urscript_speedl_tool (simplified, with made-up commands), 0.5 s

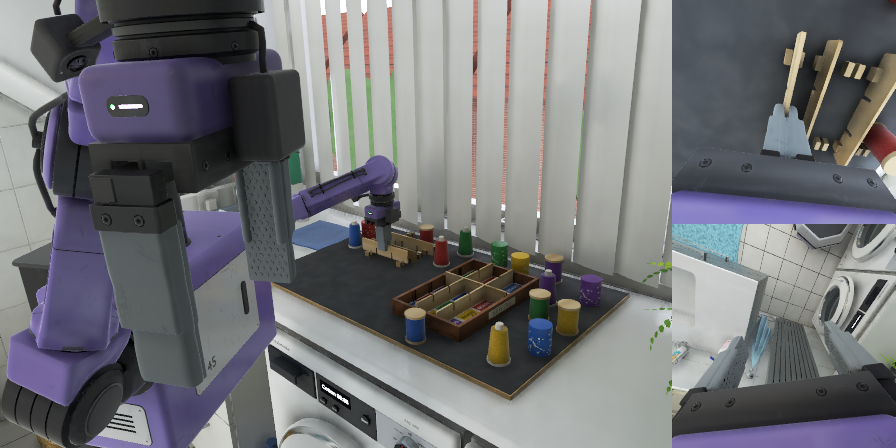R -66 128 256, 0 100 0, 32 0 95, 94. L 92 565 1403, 0 100 0, 74 0 67, 3. Base. Camera 622, -2 33 94, 100 7 0

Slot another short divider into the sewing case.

right: speedl(in_tool([0.000, 0.000, 0.000, 0.00, 0.00, 0.00]), a=5)
right: rq_move(0)
left: speedl(in_tool([-0.185, -0.052, -0.060, 0.00, 0.00, 0.01]), a=5)
left: rq_move(255)
set_base([0.000, 0.000, 0.000])
